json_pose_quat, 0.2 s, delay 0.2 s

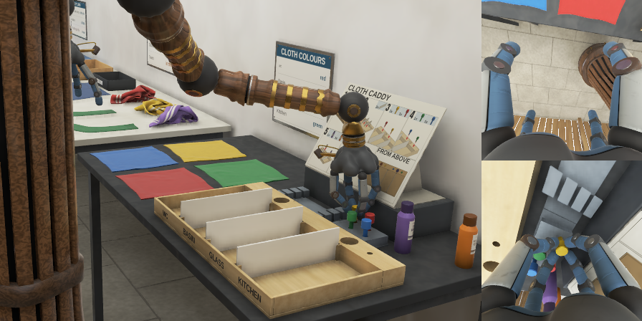R 689 -468 895, 9 -8 -99, 69 -72 12, 24, tips 0 -21 180, 22 0 179, 0 22 180, -22 0 179. L 465 426 1109, 0 0 -100, 42 -91 0, 195, tips 0 110 179, 110 0 179, 0 -110 179, -110 0 179. Base. Camera -902 -1104 1521, 81 52 -29, 55 -84 3
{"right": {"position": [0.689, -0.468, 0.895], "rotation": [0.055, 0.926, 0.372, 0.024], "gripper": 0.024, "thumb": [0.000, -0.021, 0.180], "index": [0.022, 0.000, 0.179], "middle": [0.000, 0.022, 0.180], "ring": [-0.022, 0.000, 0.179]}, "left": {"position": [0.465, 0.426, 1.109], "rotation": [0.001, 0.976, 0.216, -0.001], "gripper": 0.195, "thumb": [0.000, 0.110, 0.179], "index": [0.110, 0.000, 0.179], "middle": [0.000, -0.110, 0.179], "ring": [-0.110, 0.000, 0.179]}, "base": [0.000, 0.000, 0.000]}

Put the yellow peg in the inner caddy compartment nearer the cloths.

{"right": {"gripper": 0.006, "thumb": [0.000, -0.007, 0.172], "index": [0.003, 0.000, 0.168], "middle": [0.000, 0.002, 0.169], "ring": [-0.004, 0.000, 0.170]}}
